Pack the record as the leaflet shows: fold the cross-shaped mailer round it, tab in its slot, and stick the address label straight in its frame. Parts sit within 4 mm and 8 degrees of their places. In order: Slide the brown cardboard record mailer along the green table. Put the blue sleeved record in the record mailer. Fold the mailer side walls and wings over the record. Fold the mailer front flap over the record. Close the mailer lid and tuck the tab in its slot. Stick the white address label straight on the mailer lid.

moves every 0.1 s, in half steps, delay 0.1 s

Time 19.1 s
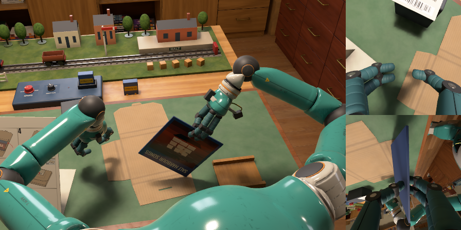C540 R509682446442576471519478404000t500495643i512510646m488510646e609665441 L430713462484594531580494559032t500525629i512476630m488477631e399665382

R483500504523472499500t500523486i500478489m500477488
R483502504523472499500t500523485i500477488m500477488
R483504504524470498500
R483506504523472496500
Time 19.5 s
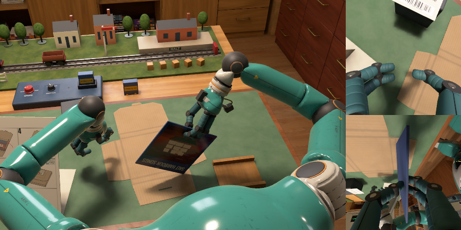C540 R505682447449581473540495409000t500495643i512510646m488509646e601664445 L430713462484594531580494559032t500525629i512476630m488477631e399665382

R484508503522472498500e473488512
R485508504522470498500
R487510506523470496500t500525484m500479489
R487510506523472496500
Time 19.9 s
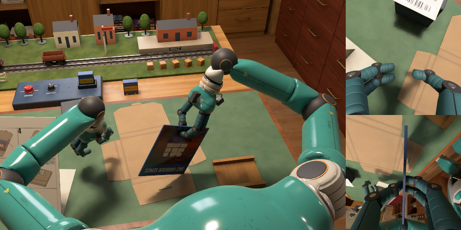C540 R502681448456587477560509420000t500494643i512509645m488508645e595662448 L430713462484594531580494559032t500525629i512476630m488477631e399665382

R487512503523470496500
R487512503523470496500t500527482m500481490
R488514505523470496500
R490514506522470495500t500527483m500483492
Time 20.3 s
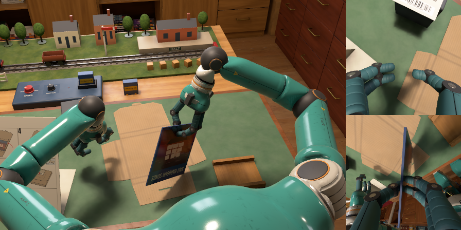C540 R499682449463591483576520439000t500493644i512509646m488507644e588660450 L430713462484594531580494559032t500525629i512476630m488477631e398665382

R490514506522472495500
R488514507523470494500
R490514506523470494500t500529481m500484493
R490514506523470494500
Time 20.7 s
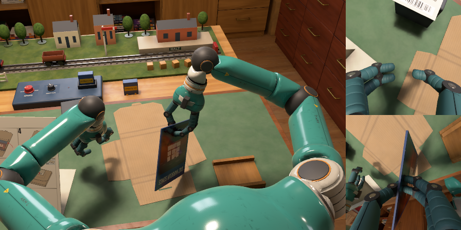C540 R496682450469595490589525461000t500491645i512509646m488506644e582657451 L430713462484594531580494559032t500525629i512476630m488477631e399665382

R490514506523470494500
R490514506525470495500
R490514506525470495500
R491514505523470494500
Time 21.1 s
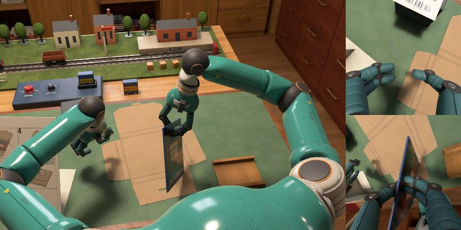C540 R494683451476597499596524487000t500491645i512509646m488508644e577655452 L430713462484594531580494559032t500525629i512476630m488477631e399665382

R491512505523470494500
R490512506522470495500t500530479i500479489
R490512506522470495500
R491512505523470494500
